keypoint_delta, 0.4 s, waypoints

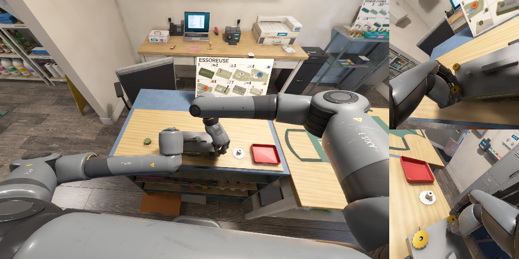R 111 557 320, 0 100 -1, 52 -1 -85, 17, tips 16 28 124, 25 62 125, 6 62 124, -14 43 57. L -91 557 332, 0 100 0, 33 0 -94, 18, tips 17 -28 123, 25 -63 125, 6 -63 124, -13 -42 57. Base. Head 6 53. Camera 642, 0 80 60, 100 0 0

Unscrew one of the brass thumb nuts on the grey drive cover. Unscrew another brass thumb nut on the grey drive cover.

R500500500501499505500499494t500497500i500502500m500503500r500500500 L500500499498500494502500507t500503500i500497500m500497500r500500500 B500500500
